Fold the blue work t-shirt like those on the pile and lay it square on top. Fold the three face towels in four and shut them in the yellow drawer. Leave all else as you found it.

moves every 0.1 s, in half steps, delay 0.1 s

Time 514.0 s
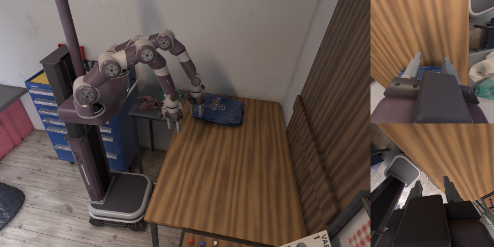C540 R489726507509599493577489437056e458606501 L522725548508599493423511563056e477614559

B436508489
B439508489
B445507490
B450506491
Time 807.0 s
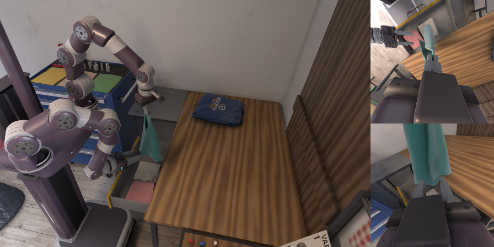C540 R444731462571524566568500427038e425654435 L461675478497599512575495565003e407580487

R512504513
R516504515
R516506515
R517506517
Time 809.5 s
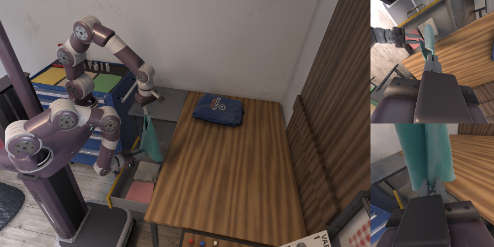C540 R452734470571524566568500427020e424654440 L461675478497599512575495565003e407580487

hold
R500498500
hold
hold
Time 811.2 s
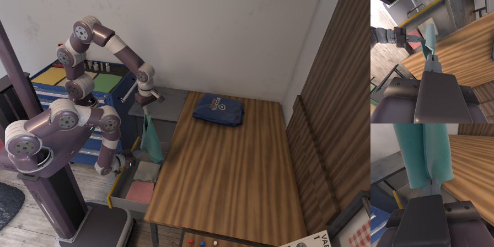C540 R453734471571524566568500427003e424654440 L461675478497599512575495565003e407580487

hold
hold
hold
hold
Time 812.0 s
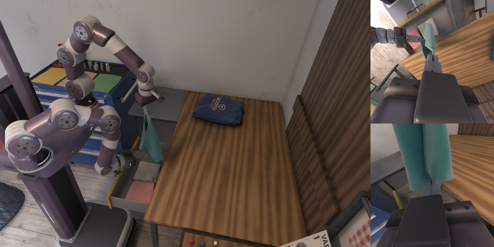C540 R453734471571524566568500427003e424654440 L461675478497599512575495565003e407580487

R497498492498500501500 L496500498499502498500
R495498484496498501500 L496502495498504497500
R492498471491496501500 L494506492495508494500
R489500458485496503500 L495510489492514493500
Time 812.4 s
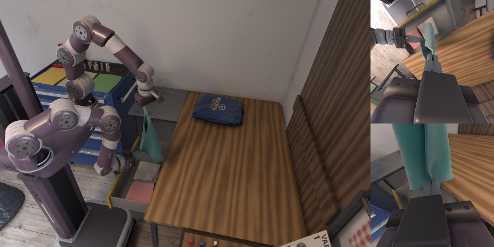C540 R452734469570525566569499427003e425654438 L460676478498599511577495564003e406580487

R488498442479494505500 L492512486489520491500
R487494431476492505500 L493514483487522489500
R484490427475490503500 L493516483486522488500
R486486426474492504500 L493516483486524488500
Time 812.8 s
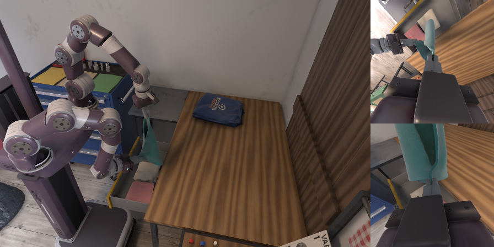C540 R450734457567537565572490431003e430647426 L460679475506600503584494553003e403580488

R487482428475492506500 L492514486487522489500
R487478428476492505500 L492514486487522489500
R488474429476492505500 L492514486487522489500
R489472431476492505500 L492514486487522489500
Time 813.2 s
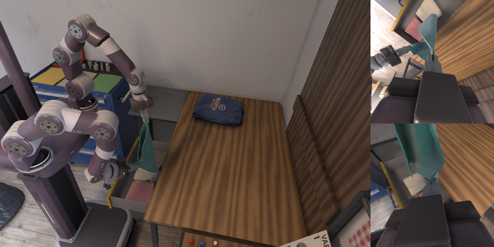C540 R447730441561551560577480439003e432636407 L459683472513599492592491539003e401580490

R489468434476492505500 L492514486487522489500
R490464435476492505500 L492514486487522489500
R491460437476492505500 L491516487487522489500
R492458439475492506500 L492516486487522489500
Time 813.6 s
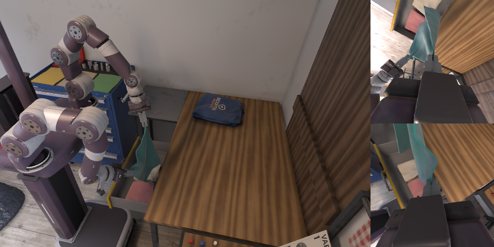C540 R445724426556563553581473448003e428620392 L458687468519596480596486524003e399581491

R494454440473492507500 L492516486486524488500
R493450443472490506500 L492516486486526488500
R494450448472490506500 L491518484486526488500
R495448449470490507500 L491518484485526486500
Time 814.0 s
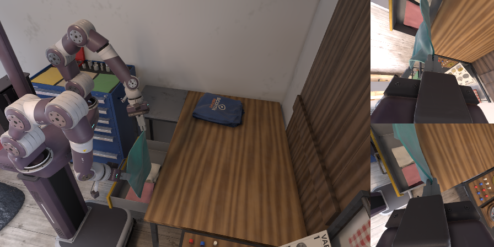C540 R443714412550575543585467459003e417602386 L456691465522592467597479508003e398586492

R498448450469490508500 L493520483484528485500
R497450452468490506500 L491520481482530486500
R496460464472492506500e443456524 L494516485483526487500e542508504
R498470474478494504500 L493512488487520489500e542504504
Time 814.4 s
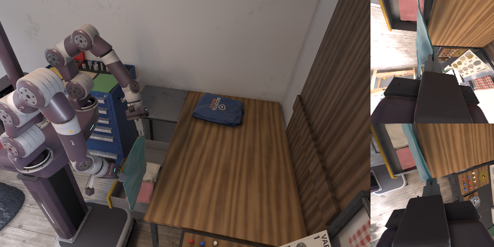C540 R442703401544585528589463474003e403586389 L455696461523584452595469491003e401591493

R501480484485494503500 L496510491492514493500e522510504
R500488493491496501500 L496506495496508495500e511508502
R499494496496498501500
R499496498498500501500
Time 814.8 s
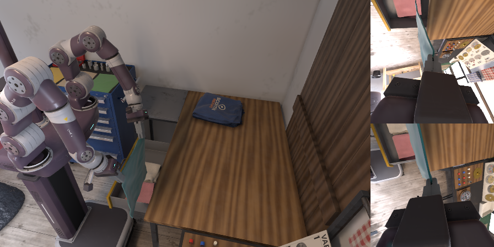C540 R442698397541589519591463482003e398581392 L455698459522580444591463483003e407592494

hold
R498498501 L498498501500502500500
hold
hold
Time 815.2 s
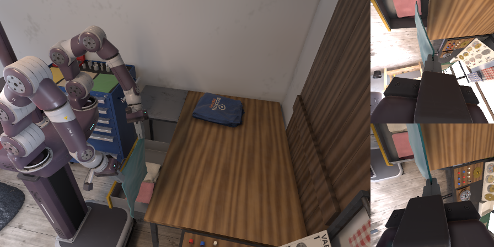C540 R442698397540590519591463482003e397581392 L454698459522580444591463483003e408592494

hold
hold
hold
hold
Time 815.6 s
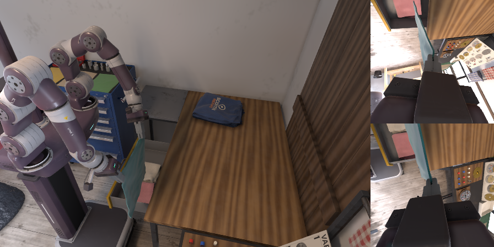C540 R442698397540590519591463482003e397581392 L454698459522580444591463482003e408592494

hold
hold
hold
hold
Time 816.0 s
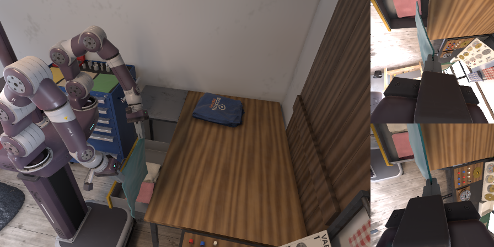C540 R442698397540590519591463482003e397581392 L454698459522580444591463482003e408592494

hold
hold
hold
hold
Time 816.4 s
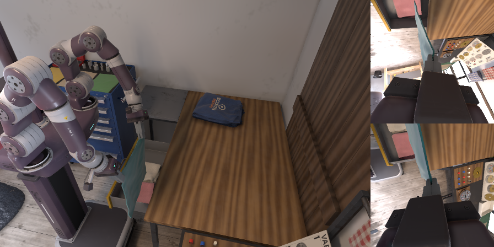C540 R442698397540590519591463482003e397581392 L454698459522580444591463482003e408592494

hold
hold
hold
hold
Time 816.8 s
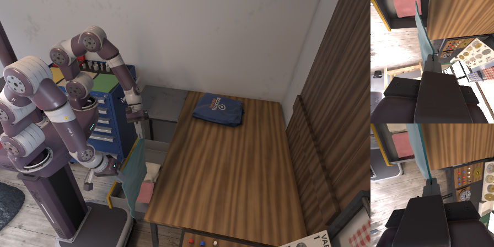C540 R442698397540590519591463482003e397581392 L454698459522580444591463482003e408592494

hold
hold
hold
hold
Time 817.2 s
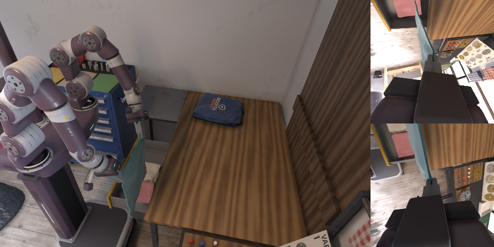C540 R442698397540590519591463482003e397581392 L454698459522580444591463482003e408592494

hold
hold
hold
hold
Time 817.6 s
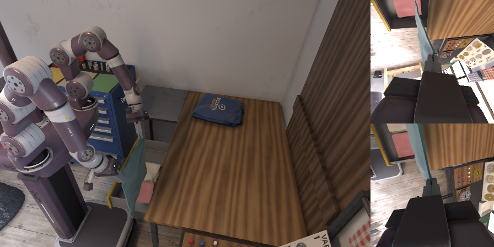C540 R442698397540590519591463482003e397581392 L454698459522580444591463482003e408592494

hold
R498506501 L497502500
R498512501 L498508501e510506500
R498522501499500498500 L500518500500500497500e522508499
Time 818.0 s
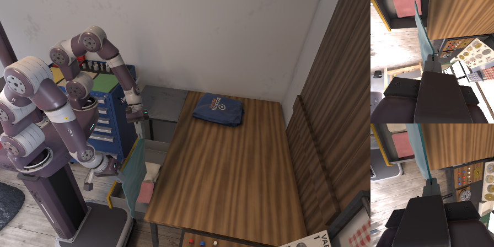C540 R442699397540590519591463482003e398582392 L454698459522580444591463482003e408592494

R500534500498500497500 L503524500499500496500
R502542499499498496500 L506532501
R502542499498498494500 L510534500499500496500
R509538496498500494500 L517532500500500493500
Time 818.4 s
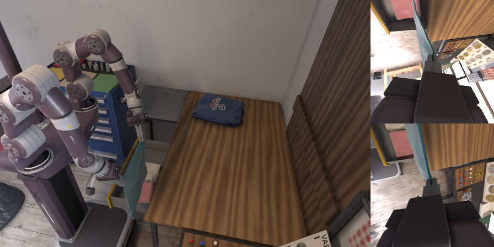C540 R443706397542589519591461483003e402588391 L455704459523579443590461482003e413596494

R518528494498500494500 L526524498500498493500e532522496
R536520491498500494500 L537520493500498493500
R552518490497500492500 L549520489500498493500
R553518488497500492500 L552518490501498492500
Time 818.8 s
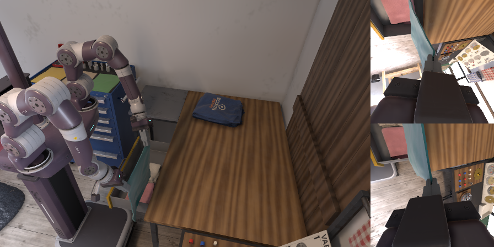C540 R448713396545587518589457483003e408595389 L462710458527578443589457483003e420602493

R549518489500500493500 L552518490
R546518491500500493500 L547518490501500494500
R547520490498502494500 L546520491500498493500
R546522491498502494500 L546522491500498493500
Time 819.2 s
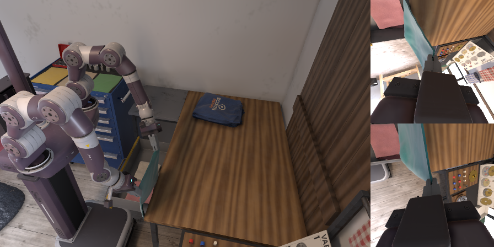C540 R460718394549585517587453484003e414602388 L473715456530577444587454483003e426608491

R544522493498500494500 L546522491501498492500
R543524491498500494500 L546522491501498492500
R543524491500500493500 L544524493500498493500
R543526491500500493500 L542526494500498493500
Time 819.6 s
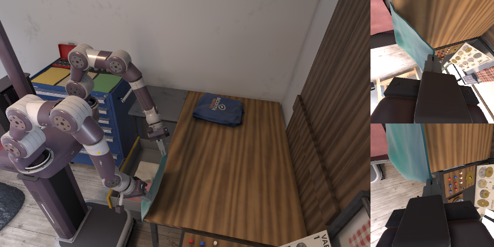C540 R470724392552584516585450484003e420610388 L484721454534576444585450483003e432616490

R543528491498500494500 L544528493500498493500
R543528491497500492500 L543528491500498493500
R541526492499500491500 L541526492501500492500
R541526492500502493500 L544526493501500492500
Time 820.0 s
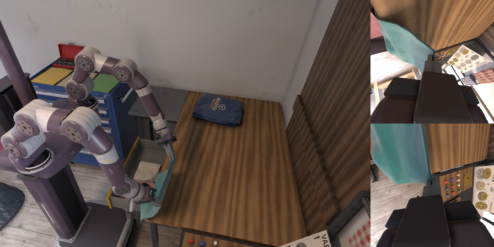C540 R481731390556581516583446485003e426619386 L494728452538574444583446484003e438625488

R543526491498502494500 L541526492500498493500
R543528491498500494500 L543526491500498493500
R540526491498500494500 L541526492500498493500
R533520491498500494500 L535522494
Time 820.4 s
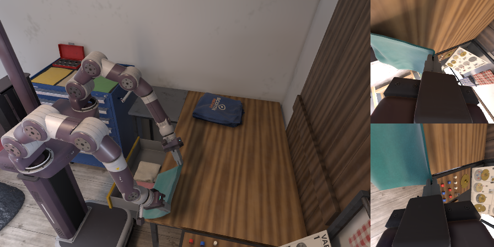C540 R490738388559579515580442485003e430628386 L504735450541573445580442484003e442634487

R525516494 L526516496501498494500
R516510495 L518508497
R509504499500500497500 L510502500
L503500500
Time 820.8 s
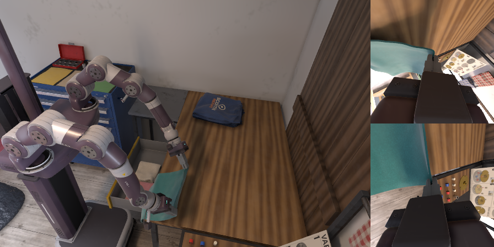C540 R497742386561578515579441486003e432634385 L510739449544571445579440485003e445641486

R500498500
hold
hold
hold
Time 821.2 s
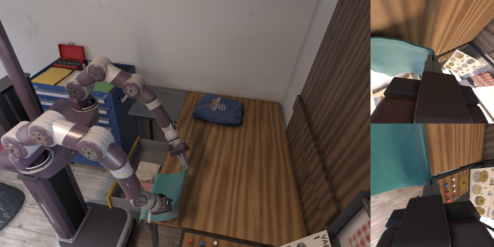C540 R498742386562577515578440485003e433635385 L511739449544571445578440485003e445641486

hold
hold
hold
hold
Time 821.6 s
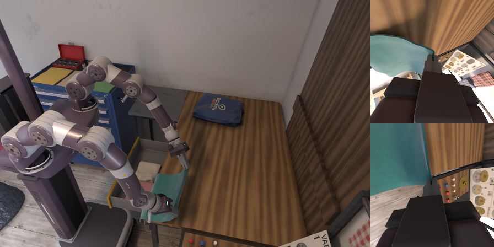C540 R498742386562577515578440485003e433635385 L511739449544571445578440485003e445641486

hold
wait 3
R500498497 L502498499499500498500
R504498495499502498500 L505498496
R510498490 L510498490
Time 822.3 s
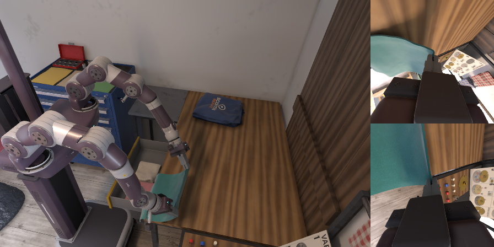C540 R498742386562577515578440485003e433635385 L511739448544571445578440485003e445642486

R514498485 L514498485500500497500
R517498483499500498500 L514498485
R517496483 L515496487498498497500
R512496489500502497500 L510498490
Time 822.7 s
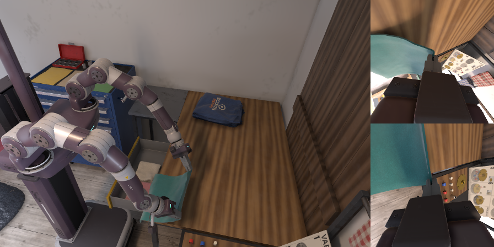C540 R502743383562577514578439485003e433637384 L515739445545571445578439485003e447643484

R506496495 L506498495
R500498497499500498500 L502496499
hold
hold
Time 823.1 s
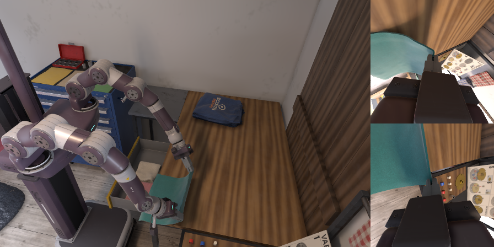C540 R503742381563576514577438485003e434638383 L516739444546570445577438486003e447645484

hold
R494498502 L494500502
R490498503 L490500503
R482498506499500498500 L484500505500500497500
R473498507 L476500508
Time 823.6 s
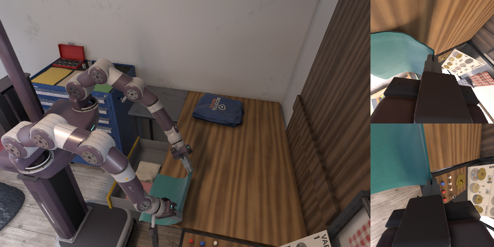C540 R502742382563576514577438485003e433637383 L515740444546570445577438486003e447645484

R464500509500500497500 L465504510
R457504509500500497500 L461508511502502499500
R457504509499498496500 L458508511500502497500
R457506512 L458510511500500497500
